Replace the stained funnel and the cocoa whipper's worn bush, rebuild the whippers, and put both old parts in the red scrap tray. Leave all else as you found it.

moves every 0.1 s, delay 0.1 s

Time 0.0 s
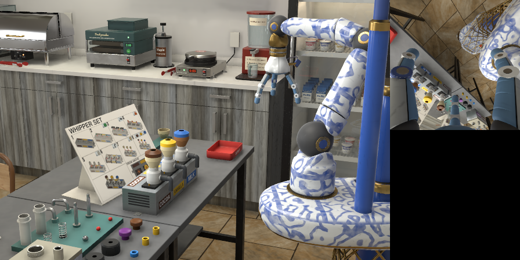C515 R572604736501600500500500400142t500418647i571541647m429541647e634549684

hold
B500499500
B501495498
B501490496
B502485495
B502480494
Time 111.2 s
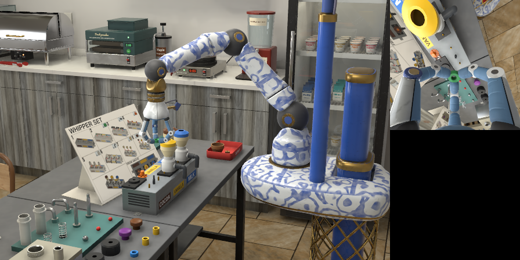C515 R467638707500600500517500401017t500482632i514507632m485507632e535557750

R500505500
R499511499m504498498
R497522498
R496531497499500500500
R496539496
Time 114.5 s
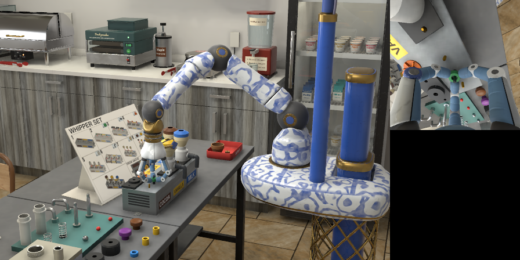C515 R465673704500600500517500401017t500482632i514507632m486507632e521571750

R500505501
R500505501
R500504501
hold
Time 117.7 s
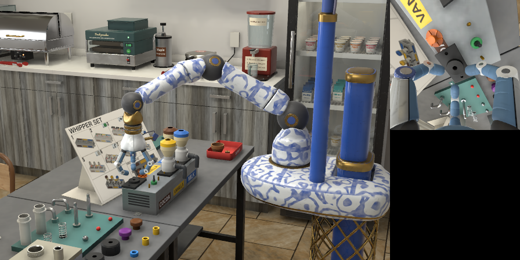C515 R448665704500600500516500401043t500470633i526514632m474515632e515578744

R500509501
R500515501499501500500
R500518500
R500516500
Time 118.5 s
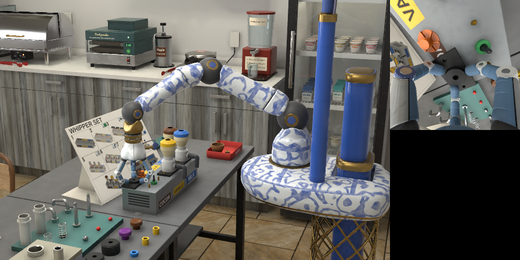C515 R448674705500600500515500401043t500471632i525515632m474515632e513582745

Rt500499500
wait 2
Rt500505501i497498501m504498501
hold
Rt500505500i496498500m504498500
R500501500t500502498i496497498m505497497
Rt500510494i485491491m516491490
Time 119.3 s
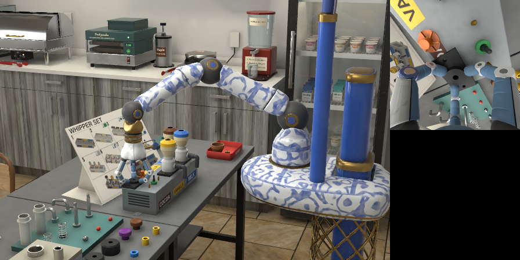C515 R448673705500600500515500401037t500475633i523513633m477513633e513582745

Rt500517489i476486482m524486481
Rt500519488i474486480m526486479
Rt500518489i475486481m525486481
R500497500t500516490i476487483m524487482
R501491500t500515491i478488484m522487484
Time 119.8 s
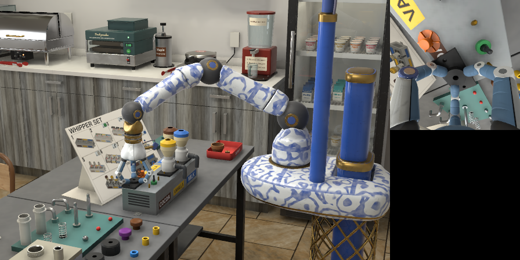C515 R448674705500600500515500401035t500476632i523513632m478513632e513582745

R505482500t500514491i479489485m521488485
R514473500t500513492i480490487m520489487
R524470499i481490487m519489487e518474509
R533473499t500512493i482491488m518490488
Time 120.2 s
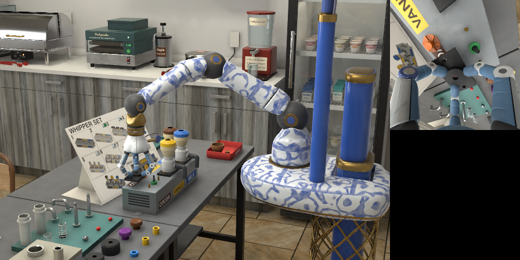C515 R453664704499600500515500401034t500476632i523512632m478513632e518574747

R533484500
R528498500t500511493i483491489m517490489
R518507499
R509510499m517491489
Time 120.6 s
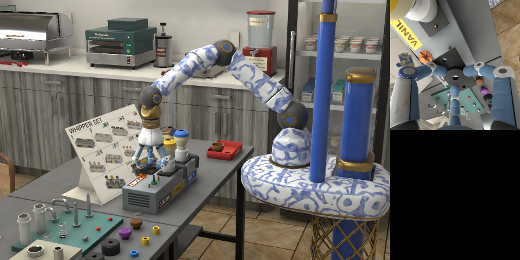C515 R464661705499600500515500401034t500476632i523512632m478512632e525566749

R503508500
Rt500511494
hold
hold
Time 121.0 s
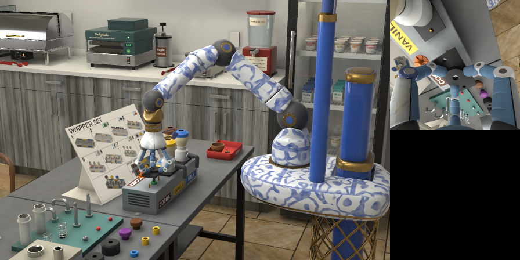C515 R465663705500600500515500401034t500476632i523512632m478513632e525566749

hold
hold
Rt500510494i483492490m516491490
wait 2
R499501500
R499503501501500500500
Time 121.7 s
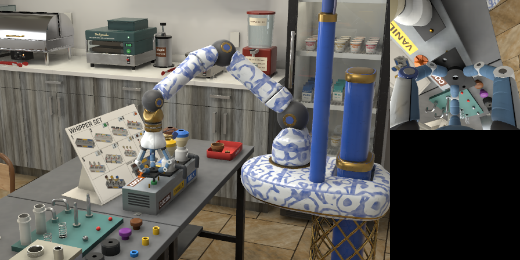C515 R465664705500600500515500401034t500476632i523513632m478512632e524567749

R499505502
R500505501
R500505501
R500505500
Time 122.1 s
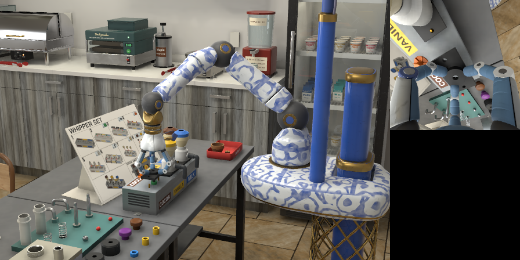C515 R464666705500600500515500401034t500476632i523513632m478512632e524567749

R500505500
R500505500
R500505500
R500505500
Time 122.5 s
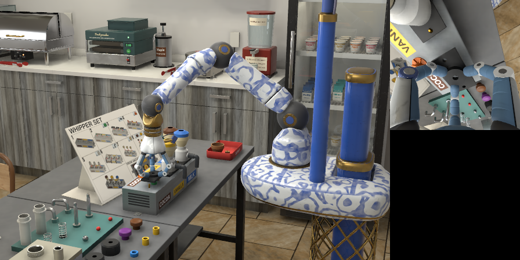C515 R464668705500600500515500401034t500476632i523513632m478512632e523568749

R500505500
R500505500
R500505500
R500505500
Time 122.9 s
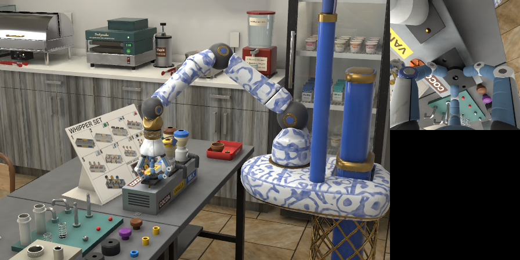C515 R464670705500600500515500401034t500476632i523513632m478512632e522569749

R500506501
R500506501
R500505501
R499505501
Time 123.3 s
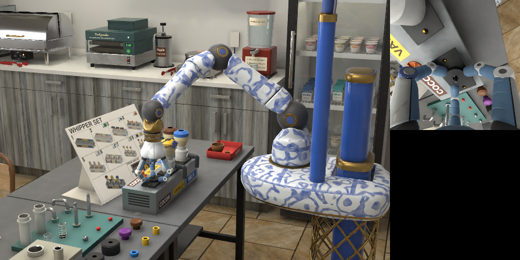C515 R465672705500600500515500401034t500476632i523513632m478512632e521570749

R499505500
hold
R500499500
hold
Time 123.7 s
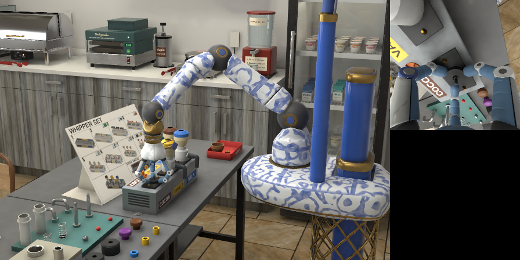C515 R465673705500600500515500401034t500476632i523513632m478512632e521570749

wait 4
Rt500506497i490495495m510495495
R499499501t500501500i499499500m501499500
R499498501t500499500i501500500m499500500
R500497500t500498500i501501500m498501500
R500494500t500497500i501501500m498501500
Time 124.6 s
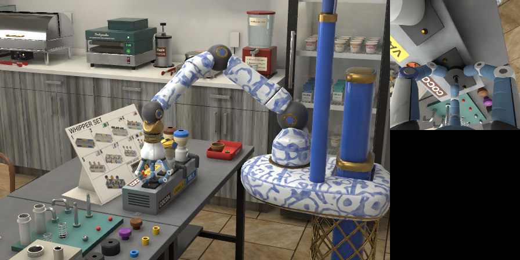C515 R464673705500600500515500401036t500475632i524513633m477513633e521570749

R500489500t500497500i502501500m498502500
R500481501500497500500t500496500i502501500m497502500
R499476503500494500500i502501500
R494477509500488500500t500497500i501501500
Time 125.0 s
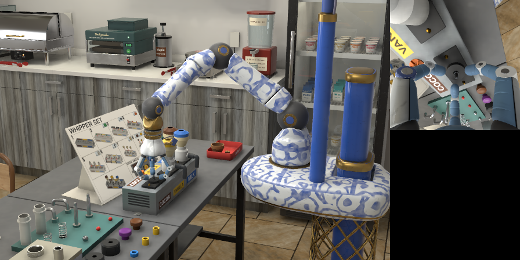C515 R464669705500600500516500401042t500472632i526514633m475514633e523568749

R489483517500484499500
R486491522500482499500
R485497525500482500500
R485502523500483500500
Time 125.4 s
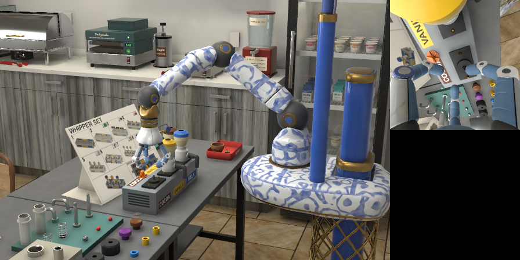C515 R460661711500600500537500407045t500469632i526515633m473515633e524568753

R486504522501484500500
R489506517501487500500
R492506513500490500500
R495505508500493501500
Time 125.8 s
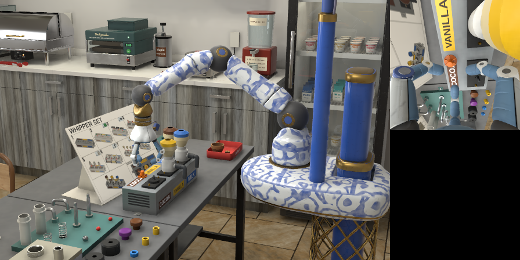C515 R455663720501600500557500418046t500469632i526515633m473515633e522573758

R498505504500496501500
hold
hold
hold
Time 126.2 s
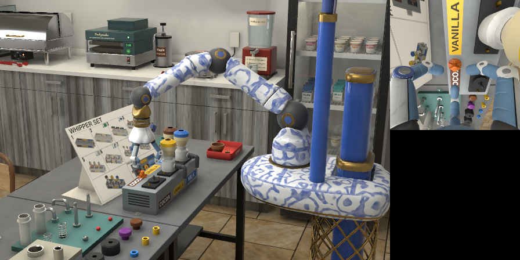C515 R453665722500600500562500422046t500469632i526515633m473515633e521575759

hold
hold
R500500500
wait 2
R500504500500499500500t500504501i495497500m505497500
R500509500t500510501i491495500m509495500
R499516500t500510500i496498500m504498500
R499519500t500505500i495497500m505498500
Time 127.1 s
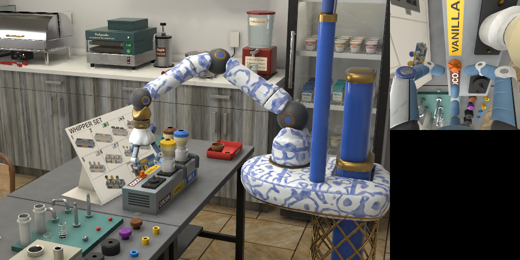C515 R453666722500600500563500422037t500473633i523513633m477513633e521576759

R500516500t500502500m503498500
R500510500t500499499i496498498m503498498
Rt500507495i488493492m512493492
Rt500500499i498499499m502499499
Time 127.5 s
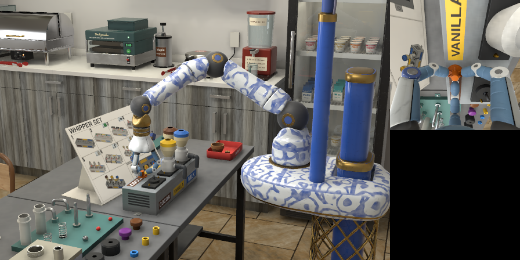C515 R453673722500600500563500422026t500479633i518510632m482510632e519578759

Rt500505497i493496496m507496496
Rt500498503i505503504m495503504
hold
hold
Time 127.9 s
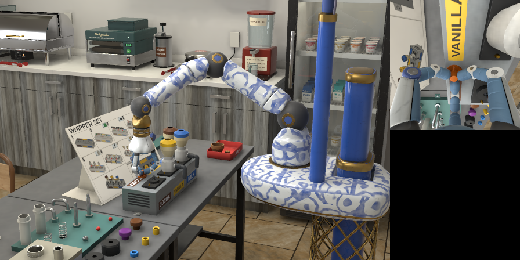C515 R453673722500600500563500422014t500483630i512507629m488507629e519579759

hold
R500500501
R499500502
hold
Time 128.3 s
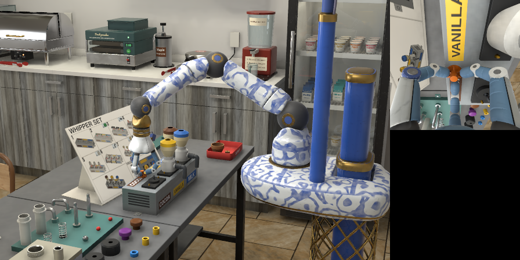C515 R453673722500600500563500422023t500480633i517510632m483510632e519579759

hold
hold
Rt500506499i496498500m504498500
Rt500506499
Rt500505500i496498500m504498500
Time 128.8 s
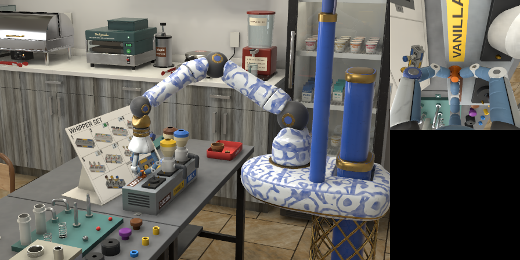C515 R453673722500600500563500422019t500483632i515509632m484509632e519579759

Rt500504500i496497500m504498500
Ri496497500m504498500
Rt500499500i496497500m502499500
Rt500506495i490495492m510494492
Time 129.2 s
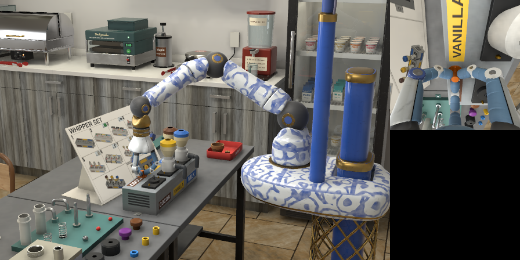C515 R453673722500600500563500422011t500487633i512506633m488507633e519579759

Rt500515489i481489482m519489482
Rt500520483i475486472m525486473
Rt500519485i476487475m524486475
hold
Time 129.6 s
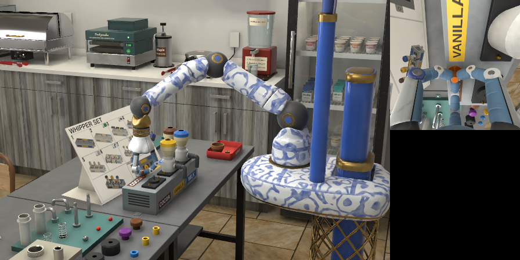C515 R453673722500600500563500422008t500488631i510506632m489507632e519579759

Ri476486475
R501497500
R501491500
R502481497e504494501
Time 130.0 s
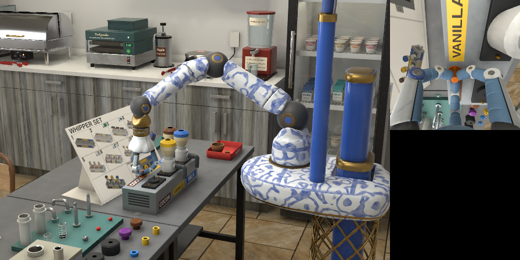C515 R453673722500600500563500422008t500488631i510506632m489507632e519578759

R505472492
R511473483
R519482471
R522493466
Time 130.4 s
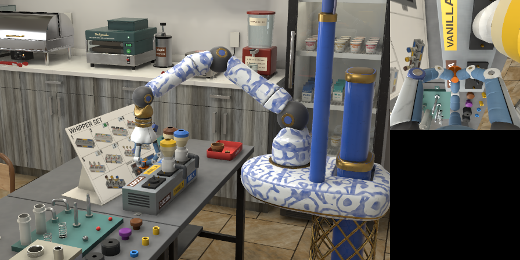C515 R456663717500600500563500422008t500488631i510506632m489507632e522574758

R521500468
R516503476
R510504486
R505503493
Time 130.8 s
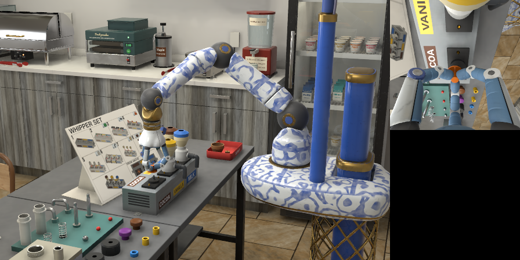C515 R464663706500600500563500422008t500488631i510506632m489507632e524569753

hold
hold
hold
R500500500
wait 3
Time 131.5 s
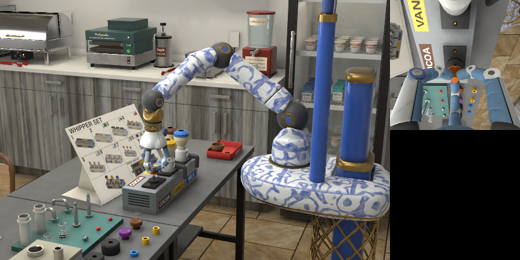C515 R465663705500600500563500422008t500488631i510506632m489507632e524569753

R500505501
R500511502
R500513501
R500511500
R500510501
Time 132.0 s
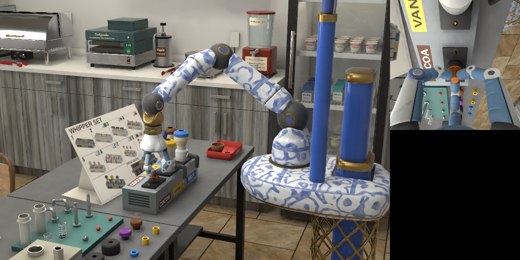C515 R465667705500600500563500422008t500488631i510506632m489507632e522571753

R499507501
R500507501
R500509501
R499509501
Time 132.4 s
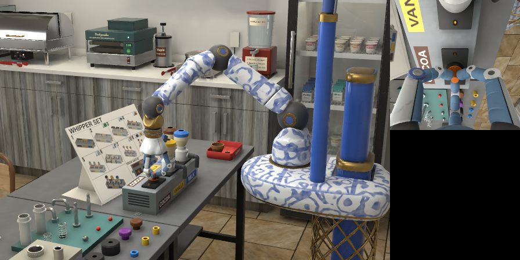C515 R465669705500600500563500422008t500488631i510506631m489507631e522571753

R499509502
R499510502
R499509502
R500506502
R500503502
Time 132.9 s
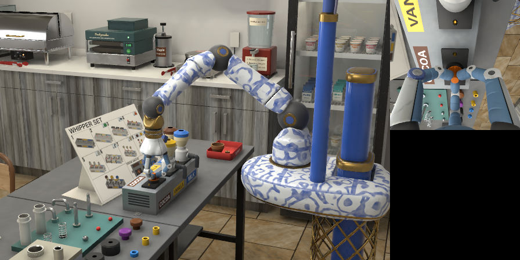C515 R465669705500600500563500422009t500488631i510506631m489507631e522571753

R500500502
R500497502
hold
R500497502
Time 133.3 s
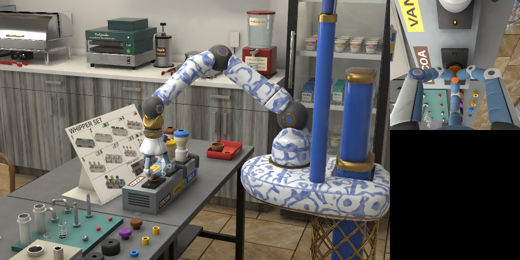C515 R465669705500600500563500422008t500489631i510506632m489507632e522571753

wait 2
Rt500510493i486492489m514491489
R500496501t500499500i499500500m501500500
Ri501500500m499500500
R500495501t500498500i502501500m499501500
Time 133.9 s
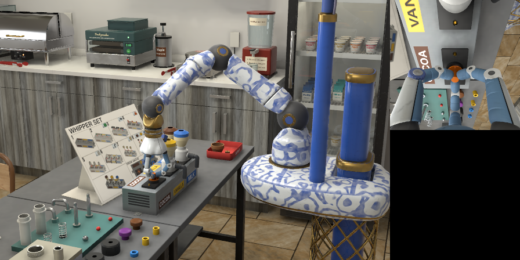C515 R465668705500600500563500422010t500488632i510507633m488508633e522571753

R500493501t500498499m499501499
R500490501t500497500i502501500m499501499
R500486500t500491500i507504500m493504499
R500483500t500492501i508504500m493503500
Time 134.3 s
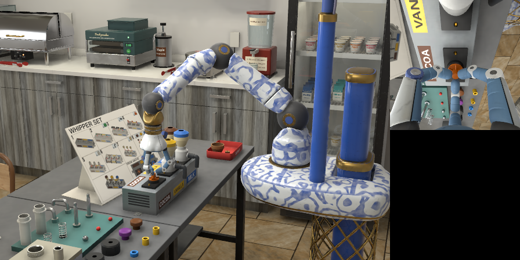C515 R465665705500600500563500422015t500485632i513508633m486509632e523570753

R500485500m495502501
R500490500
Rt500499500
hold
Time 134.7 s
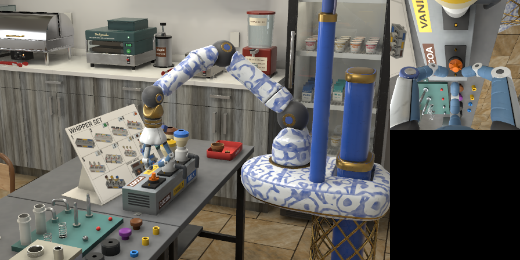C515 R465660705500600500563500422029t500478632i520512632m480512633e525567752

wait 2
Rt500497503i502501503m498501502
Rt500485511i513507511m487507510
Rt500467516i531518516m469518516
Rt500456512i543525511m457525511
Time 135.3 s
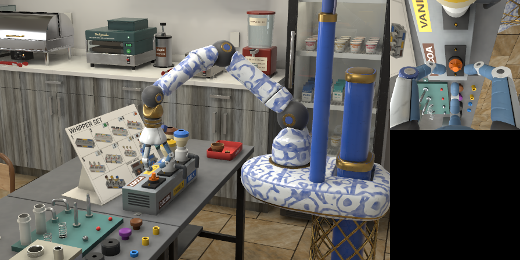C515 R465660705500600500563500422048t500468640i527516640m472516640e525567752

Rt500459503i538522502m462522502
Rt500473498
Rm491505498
hold
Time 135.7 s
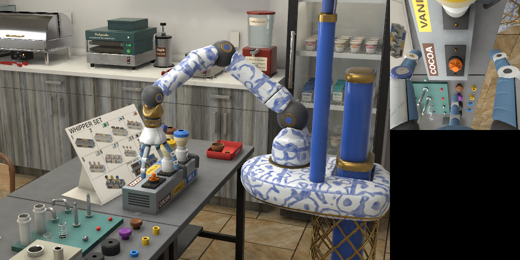C515 R465660705500600500563500422142t500420647i570540647m430540647e525567752

hold
R500494500t500508500i495497500m506497500
R501486501500501500500t500513500i490494500m510494500e503497503
R501475504500502500500i490494500m510494500
R501466509500503500500t500508500i490494500m509495500
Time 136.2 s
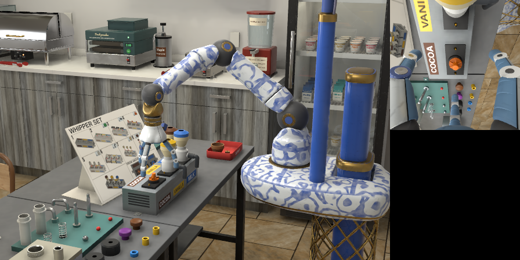C515 R465657705500600500563500422134t500426647i565538647m435538647e525567753

R503460519500503500500t500505500i490494500m509495500
R506459530500503499500t500505500i490494500m509495500
R508466542500504499500t500505500i490494500m509495500
R508477550500504499500t500507500i490494500m509494500
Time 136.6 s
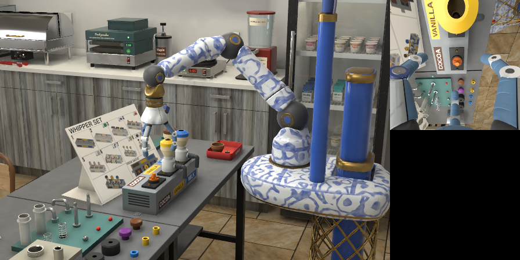C515 R466642713500600500559500419109t500435647i553530647m446531647e533560756

R509488555501504500500t500508500i490494500m510494500
R509496555501504500500t500508500i496498500m508495500
R509499556500504499500t500508500i496498500m504498500e520498521
R510501557500504499500t500508500m503499500e518501522
